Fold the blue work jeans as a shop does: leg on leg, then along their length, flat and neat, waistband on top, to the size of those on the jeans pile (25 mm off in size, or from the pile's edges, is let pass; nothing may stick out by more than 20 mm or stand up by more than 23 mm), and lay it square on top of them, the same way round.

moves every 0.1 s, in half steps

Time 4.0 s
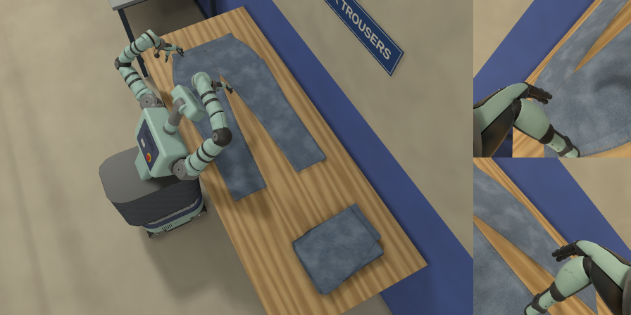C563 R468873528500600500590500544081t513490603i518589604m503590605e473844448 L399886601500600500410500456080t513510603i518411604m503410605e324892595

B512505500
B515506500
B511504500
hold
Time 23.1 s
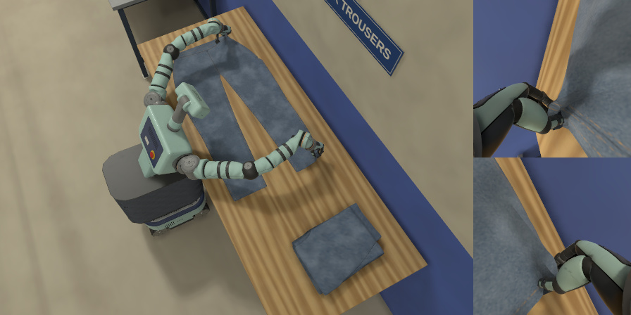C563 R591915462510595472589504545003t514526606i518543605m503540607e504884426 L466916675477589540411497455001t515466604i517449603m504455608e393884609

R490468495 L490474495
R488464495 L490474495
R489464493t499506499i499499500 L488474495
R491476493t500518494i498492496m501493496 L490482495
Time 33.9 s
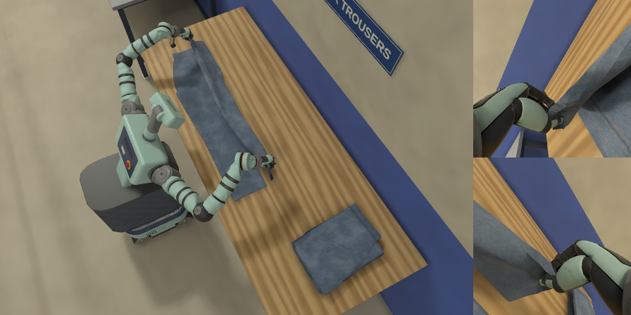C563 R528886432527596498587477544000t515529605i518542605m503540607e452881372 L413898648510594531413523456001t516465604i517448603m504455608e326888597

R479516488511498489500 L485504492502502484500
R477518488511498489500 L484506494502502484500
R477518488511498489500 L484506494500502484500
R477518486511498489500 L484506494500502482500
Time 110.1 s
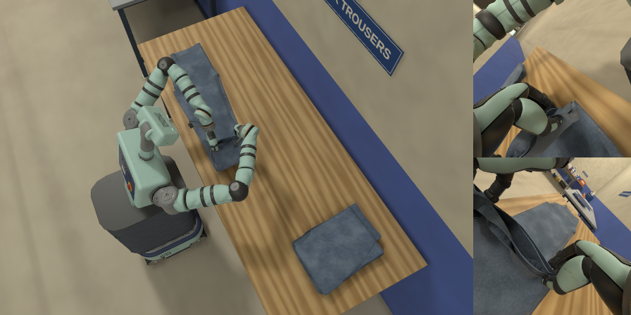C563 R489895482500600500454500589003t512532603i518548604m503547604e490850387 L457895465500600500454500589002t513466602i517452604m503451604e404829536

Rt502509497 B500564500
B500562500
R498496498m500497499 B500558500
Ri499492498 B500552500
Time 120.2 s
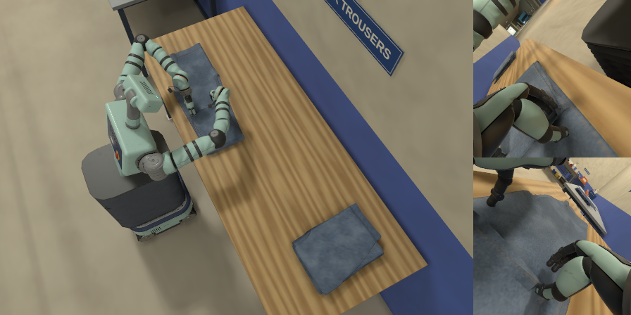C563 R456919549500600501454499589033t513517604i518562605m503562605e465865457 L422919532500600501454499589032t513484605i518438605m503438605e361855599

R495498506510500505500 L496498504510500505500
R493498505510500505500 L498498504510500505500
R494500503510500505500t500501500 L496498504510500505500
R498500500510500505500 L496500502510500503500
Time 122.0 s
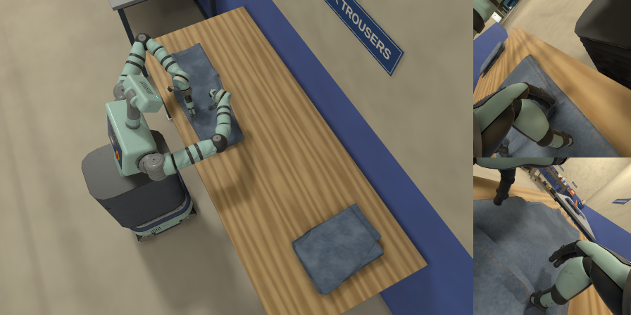C563 R454919551494599512455487588061t513501604i518575605m503575606e466870454 L421918534495599512454487588060t512495605i518424606m504421605e363852597

R499480494496500498500t500495499 L496480504m500502500
R500478496t500503500 L495478506496500500500i500501500m500505501
R501474492496500498500t499506501 L495476508496500498500
R500472484494500497500 L494474518496500498500m500502500
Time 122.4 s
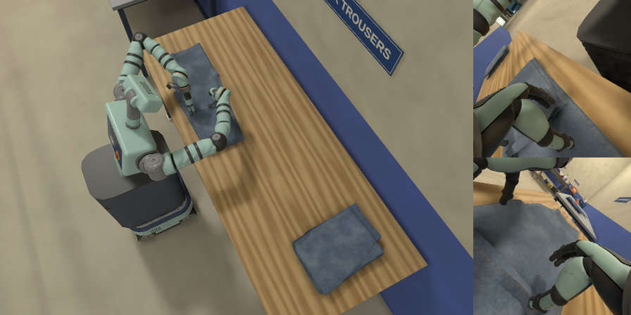C563 R455914550495600509455490589063t513500604i518576605m503576605e466866454 L421914536496600509454490588061t512497605i518424606m503423605e359851598

R498470478494500497500 L493470529494500497500
R499468468492500495500t500502500 L494466544492500497500
R498464460492500495500 L495466554492500497500
R494466459492500497500 L500468556492500495500
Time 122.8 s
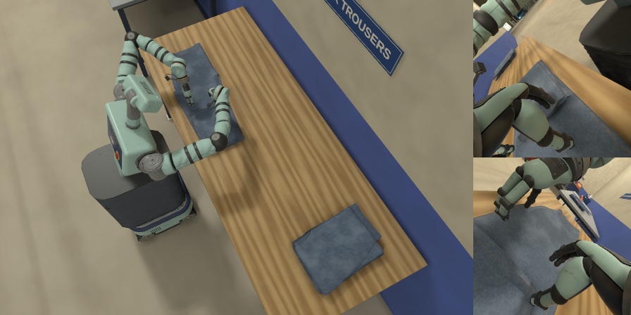C563 R455908544499600504454496589060t513503604i518576605m503576605e467859449 L419907546498600503454497589060t512497605i518425606m503424605e348851600

R487468465490500497500 L507470555492500495500
R477472470490500497500 L515472554492500497500
R467476473492500497500 L521474552494500497500
R457476472492500495500 L529478551494500495500
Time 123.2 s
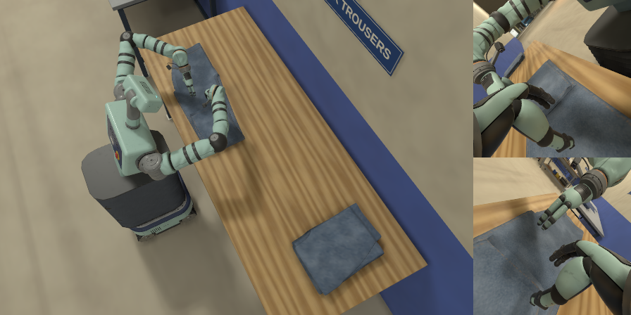C563 R450902537501600498455503589060t513503604i518576605m503576605e467852445 L422902558501600497454504589060t512497605i518425606m503424605e343851600

R451478469492498495500 L535480550494500495500e522502500
R452484473492498497500 L538482542494500495500e530500499
R458488478492500497500 L541486534494500495500
R461492486492500497500 L540492524494500497500
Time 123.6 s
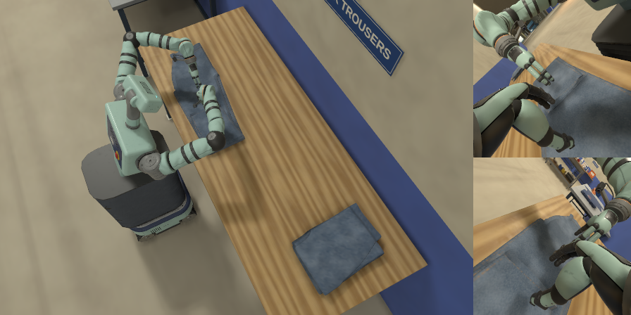C563 R440899531505600492455509589060t513503604i518576605m503576605e465845444 L431898568505599491455510589060t512497605i518425606m503424605e349852600

R464494494494500499500 L539494516496498498500
R463494504496500500500 L537496510496498498500
R460494514496500498500 L536496504496500496500
R459496524494500497500 L534496499496500496500
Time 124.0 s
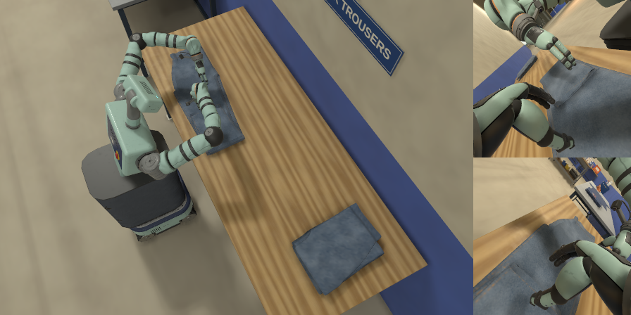C563 R432898532507599488455514588060t513503604i518576605m503576605e463842449 L440898571506599487455514588060t512497605i518425606m503424605e356854599

R459496528 L532496497
R461496532498500500500 L533496493498500498500
R462496534496500498500 L531494489496500498500
R466496535 L529496487496498498500
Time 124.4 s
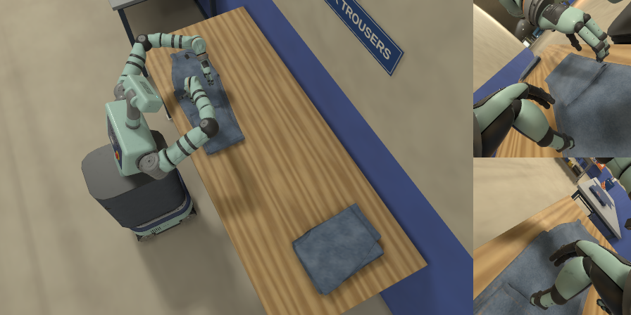C563 R424898540508598484455518588060t513503604i518576605m503576605e457841459 L448898570507598484455517588060t512497605i518425606m503424605e363855598

R468496535498500498500 L528496485
R471498533 L526496484498500498500
R477498528 L522496484
R486496515500500500500 L511498487498500498500
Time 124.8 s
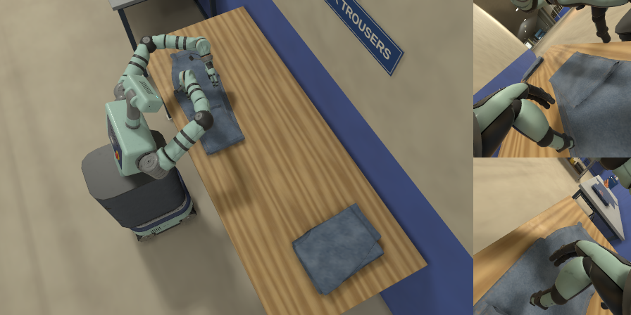C563 R418898548509598482455520587060t513503604i518576605m503576605e451841468 L454898568508598482455519587060t512497605i518425606m503424605e369856597

hold
R498496498
L498496498
hold
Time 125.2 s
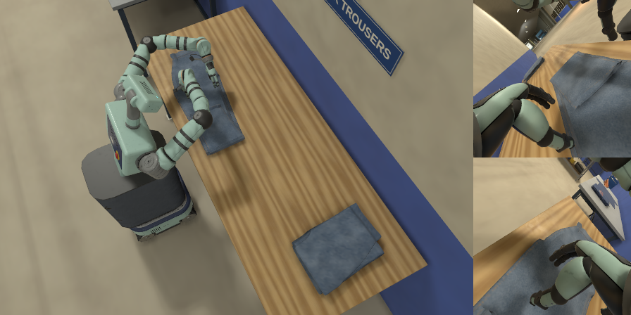C563 R417898548509598482455520587060t513503604i518576605m503576605e450841469 L454898567509598482455520587060t512497605i518425606m503424605e369856597

B501505500
B502514500
B504524500
R495500506 B506533500
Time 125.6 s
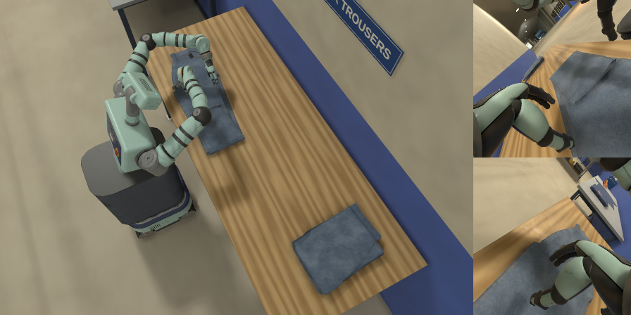C563 R415897555509598483455519587060t513503604i518576605m503576605e449841474 L452897574509598482455520587060t512497605i518425606m503424605e367857602

B507542500
B508549500
B509555499
B510560499
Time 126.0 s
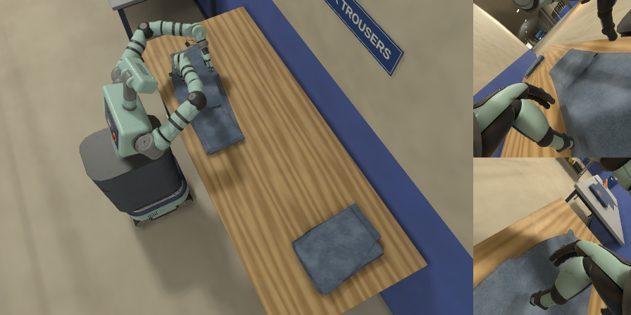C563 R408898577509598482455520587060t513503604i518576605m503576605e442841495 L445898596509598482455520587060t512497605i518425606m503424605e361857623

B511563500
B511565500
B511566500
B511564500
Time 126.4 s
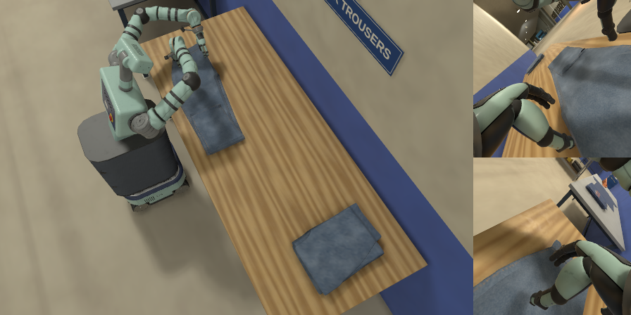C563 R399898606509598482455520587060t513503604i518576605m503576605e433841522 L436898625509598482455520587060t512497605i518425606m503424605e352857651

B511561500
B510556500
B508551499
B507544499
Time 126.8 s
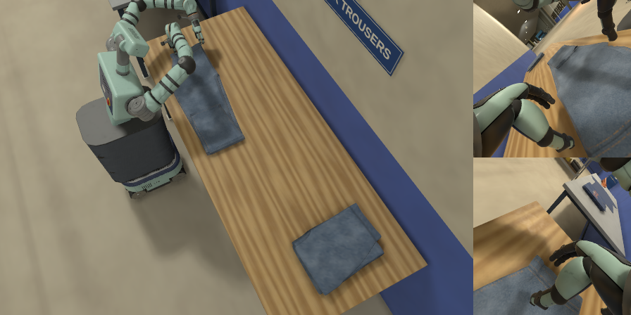C563 R392898629509598482456520587060t513503604i518576605m503576605e426841546 L429898648509598482456520587060t512497605i518425606m503424605e345856675

B506535500
B505526500
B503517500
B501508500
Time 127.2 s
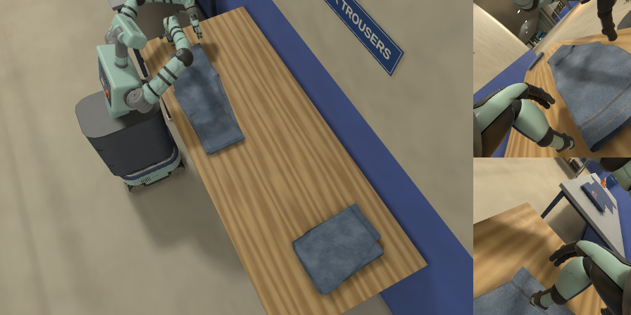C563 R389898639509598482456520587060t513503604i518576605m503576605e422841558 L426898658509598482456521587060t512497605i518425606m503424605e341856687

hold
hold
hold
hold
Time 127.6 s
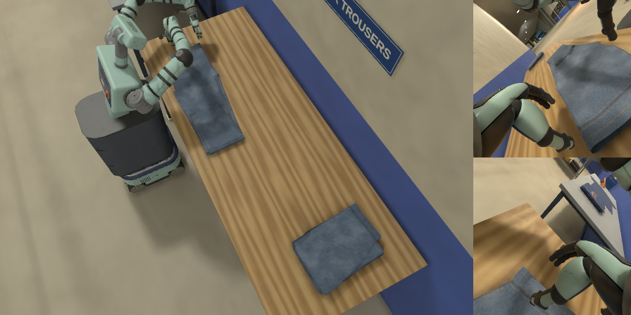C563 R389898639509598482456520587060t513503604i518576605m503576605e422841559 L426898657509598482456520587060t512497605i518425606m503424605e341856687

R498508500 L498508500
R498518498 L496518496
R500524496502500500500 L497522494502500500500
R501526494 L497524494
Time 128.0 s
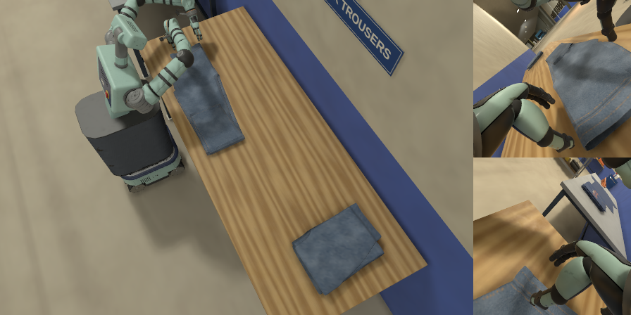C563 R389902639509598483456519588060t513503604i518576605m503576605e423843559 L426902657509598482456520587060t512497605i518425606m503424605e341858688

R501528494 L497528494
R498530496 L496530496
R498530498502500500500 L496530496502500500500
R500530496 L496530496
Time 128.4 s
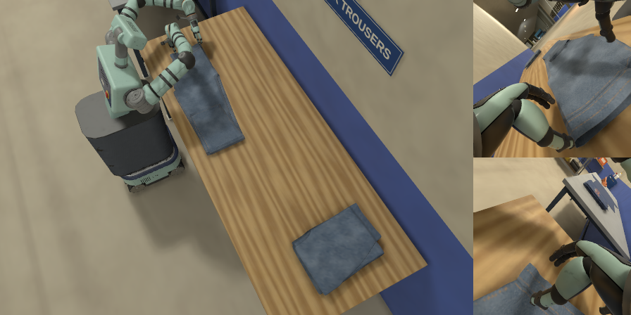C563 R389910639508598483456519588060t513503604i518576605m503576605e424847560 L425910657509598483456519588060t512497605i518425606m503424605e341861688

R501530494502498500500 L497528494502500502500
R500528496 L497526494
R500526496502500502500 L498524496
R498522496 L498522496502500500500
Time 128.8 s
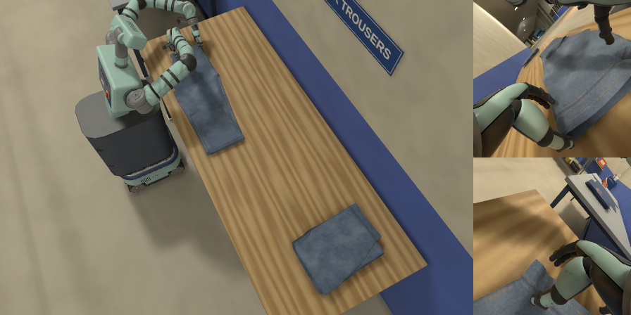C563 R390917638507599485455517588060t513503604i518576605m503576605e425851560 L425917656508598484455518588060t512497605i518425606m503424605e342864688

R501520494504500500500 L499520494504500500500
R501518494506500503500 L499518494506500503500
R501514494506500503500 L501514494506500503500
R501512494506500503500 L501512494504498502500
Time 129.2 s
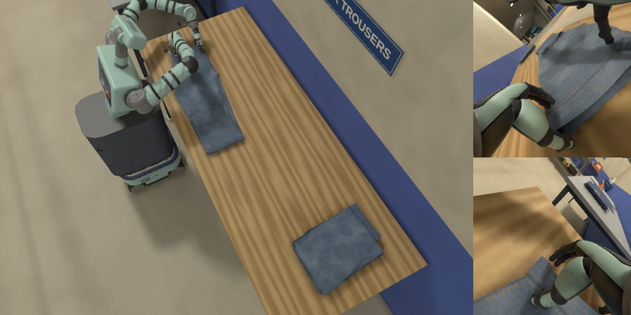C563 R390921638506599488455513588060t513503604i518576605m503576605e427854559 L425921656506599487455514588060t512497605i518425606m503424605e343865688

R500510496 L500510496504498502500
R498508496504500500500 L500508496506500501500
R499506494504500502500 L500504496
R501504494 L499502494502500502500
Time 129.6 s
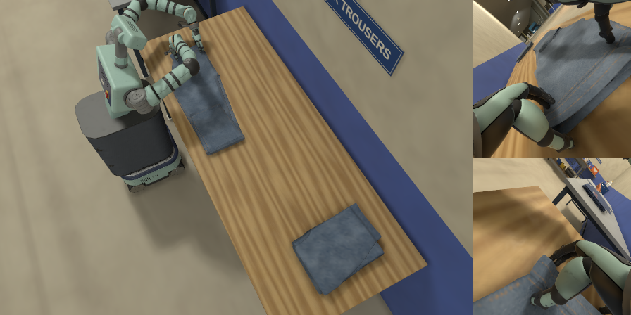C563 R390923637504599491454510588060t513503604i518576605m503576605e428856558 L425923656505599490454512588060t512498605i518425606m503424605e344865688

R500502496502500500500 L498502496502500502500t500499500
Rm500499500
hold
Lt501499500
Rt500503500i500497500m500497500 Lt501497500i500501500m500503501
R500500496t500509500i500491500m500491500 L501500494t501492500i500507500m500509500
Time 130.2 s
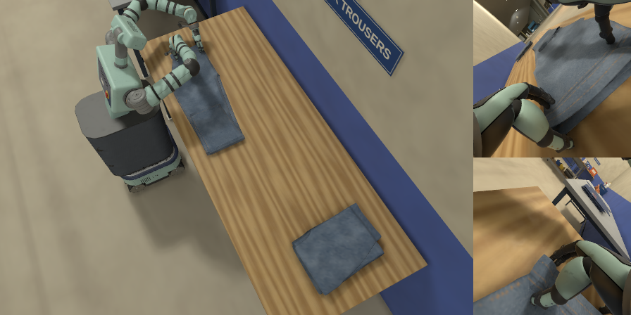C563 R390923637504600492454509588059t513504604i518575605m503576605e429857557 L425923655505599491454511588060t512498604i518425606m503425605e344865688

R503500494498500500500t500502500i500499500m500499500 Lt501495500i500503500m500505500
R503500492496500498500t500506500i500496500m500498500 L501500494498500498500t500494500i500502500m500502500
R503500492t501511499i499492500m500497500 L501500494t500490500i500506500m500503500
R503500492496500498500t501514499i499488500m500494500 L501502492498500500500t501485499i500509499m500505499
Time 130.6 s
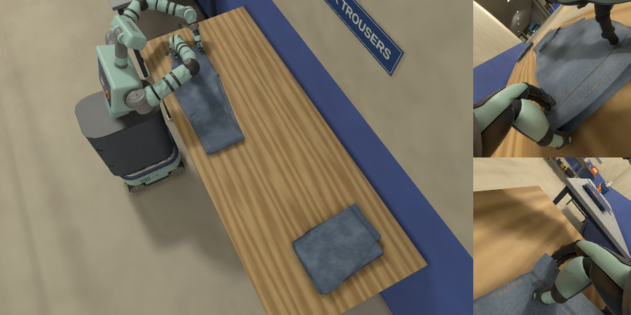C563 R390923637505599491454511588047t513512604i518572605m503571605e429856557 L426923655506599490454512588049t513491604i518430606m503429605e344865688

R503500490t501513498i499489499m500494499 L503502490496500500500t501486498i500509499m500506499
R503500490496500498500t500510498i500490499m500494499 L503500492t501487498i500509499m500507500
R503500492496500498500t500507499i500492499m500494500 L503500494498500498500t500490498i500508499m500507500
R501500492496500498500t500503500i500495500 L501498494496500498500t500496499i500505499
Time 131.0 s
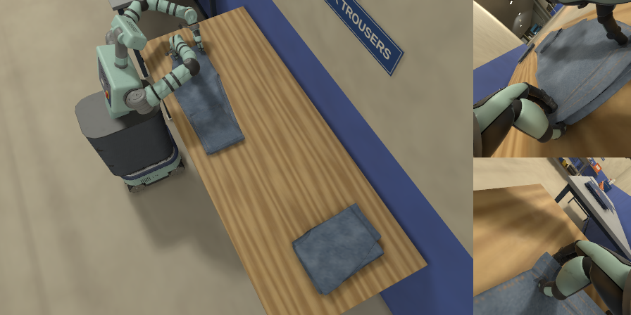C563 R391923635506599488455513588026t513524603i517561605m503564604e429855557 L427923653507599487455514588026t514476603i518439605m503436604e345866687

R501498492496500498500t500500501i500498500 L501500494496500498500t499499500i500503500m500504500
R503498492496500498500t500499501m500497500 L501500494496500498500t499502501i500501500
R503500492496500498500t500498501 L501498494t499502501i500500501
R501500494 Lt499502501m500502501
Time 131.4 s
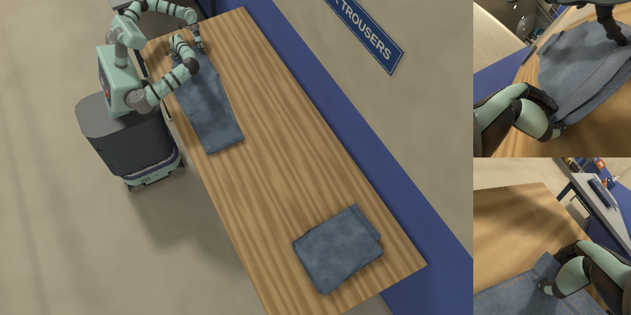C563 R392923634508599486455516588025t513523604i517560605m503561605e429854557 L427923652508598485455517588024t514478603i518442605m503439604e345867688

R500500496498500500500
Rt500498500
Lm500502500
Rt499500500 L500500498500500500500t500499500i500501500
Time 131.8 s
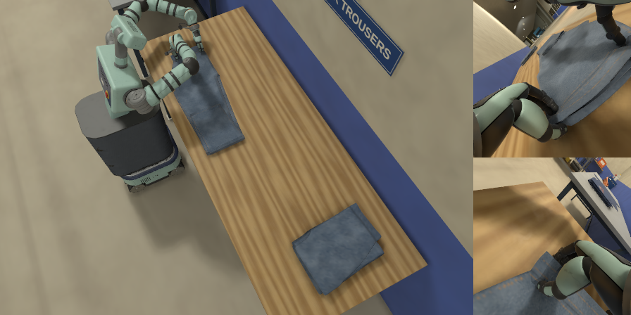C563 R392923634508599485455517588026t513521604i517560605m503561605e428854557 L427923652508598485455518588025t513479604i518442605m503440605e345867688

Rt500506499i500495500m500497500 L500500496498500500500t500493499i500504499m500504499
R500500496496500498500t501511497i500492498m500495499 L500500496496500500500t500487497i500507498m500506498
R501500494494500497500t501513496i500490498m500494499 L500500496496500498500t501485496i500509498m500506499
R501498494494500497500t501511497i500492498m500495499 L500500496494500495500m500506499
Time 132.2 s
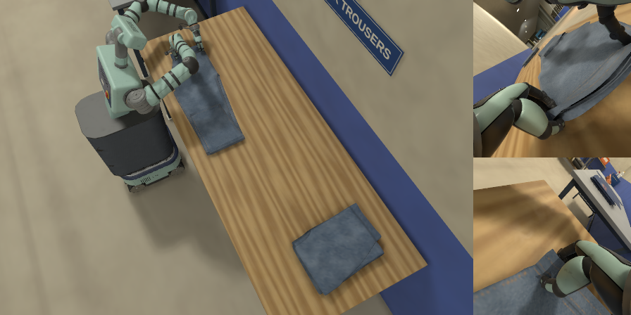C563 R392924634509598482455520587011t514531602i517552603m503557604e428854558 L427923652510598482455521587012t514470602i518447604m503444604e345868688

R501498492492500495500 L501498494492500495500t500491497i499507498m500505499
R501498492490500495500t500506498i500495499m500496499 L501498494492500497500t500491497m500505499
R501498494 L501500494494500497500i499506498
R501498494496500498500t500506499i500495499m500496500 L501500494496500498500
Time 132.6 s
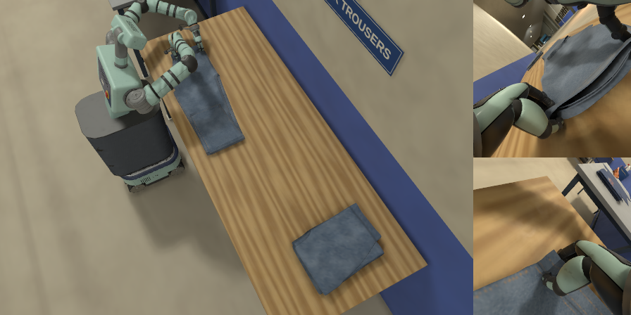C563 R392924633512597477456526586006t514534601i518550603m503554604e426853559 L428923651512596477456526586008t514469602i517448604m503447604e344870688

R501496494i500495499 L501498494t500492498i500506499m500504499
R501496494t501506498i500494498m501496499 L501498494
R501498494t501507498m501495499 L501498494t500491497i500507498
Rt501508497i499493498 Lt500490497i500508498m500505499
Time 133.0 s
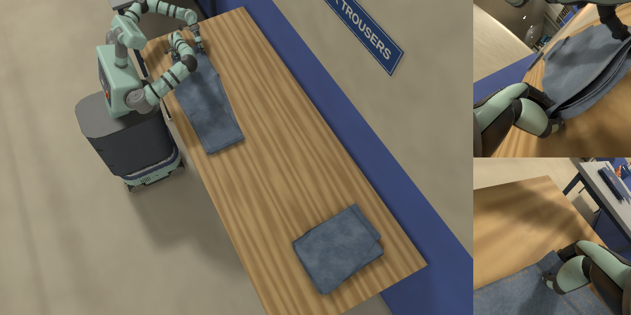C563 R393923632512596476456526586004t514534602i518550604m504553605e426852559 L428923650512596476456527586007t514469602i517449604m503448605e344871688

L500498496
hold
Ri500493498m500495498 Lt500489496i500508497m501505498
R500498496
hold
Rt501509497i499493498
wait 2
R501486494502500500500i500492498m500495499 L501488494
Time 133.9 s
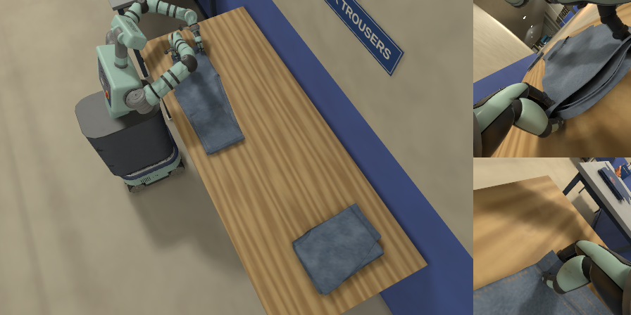C563 R393923632512596477456526586004t513534602i517549605m504552604e426852559 L428923650512596476456527586006t514468603i518450604m504449605e344871688

R503474490i500492497 L501476490502500502500
R503466488502500502500t501510496 L503466488504500502500
R503462488504500502500i499492497m500495498 L503462488504500500500
R503458486 L503458488504500500500
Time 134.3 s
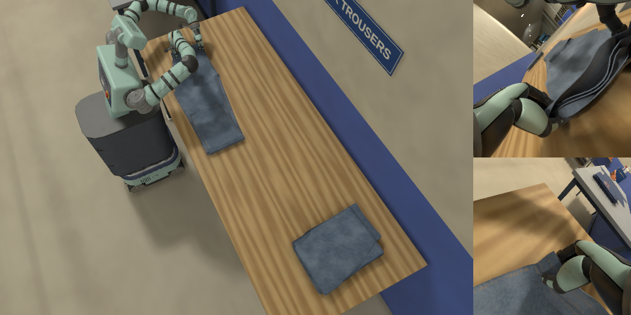C563 R394916630511597479455524586003t514534603i518549604m503549604e428849555 L429916648511597478456524586005t514467602i518450604m504450604e345867688

R504456484504500502500 L505456486504500502500
R506456484t501511496 L506456484506500503500
R508456481504500502500 L506456482506500503500
R508454481506500503500 L508454481506500503500
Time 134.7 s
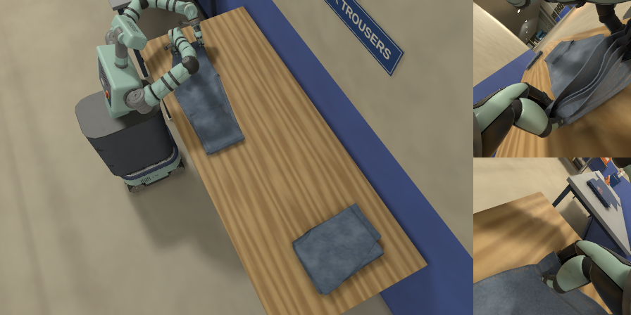C563 R396906627509598482455520587002t514534603i518549605m503549604e430844550 L430907645509598482455520587005t514467602i518450604m504450604e346861686

R508452479508500503500i500491497 L508452479506500503500
R508454479508500505500 L508452479506500505500
R508454479506500505500 L508452477508500505500m500504499
R510454477506500503500 L508454477508500503500
